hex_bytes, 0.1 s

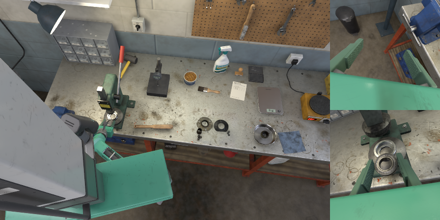R -393 1462 646, 11 53 84, 99 0 -14, 54. L -748 1438 410, -55 67 50, 67 0 74, 104. Base. Camera 1553, -1 90 45, 100 2 0

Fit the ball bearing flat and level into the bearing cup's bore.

82A800846800800800938800800800800800800000800800800
